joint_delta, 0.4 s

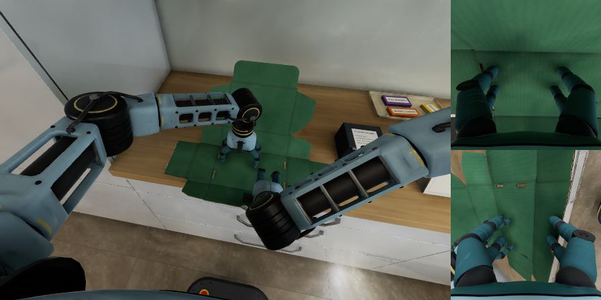R joints 103 14 -125 132 -136 81 132, 378 -48 66, 62 -2 -79, -79 3 -62, 70, tips 19 -44 131, 19 43 131, -19 43 131, -19 -43 131. L joints 79 14 -97 72 -98 78 -31, 512 33 17, 1 0 -100, -1 -100 0, 92, tips 19 57 132, 19 -51 132, -19 -56 132, -19 52 132. Torso joints 774. Base. Head 10 53. Camera 123 12 566, 60 11 -80, 17 -98 0

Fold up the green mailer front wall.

R498499499494500497497502t500500500i500501500m500501500r500500500 L491499497490499492494510t500501499i500490499m500496499r500508499 T499 B500500500
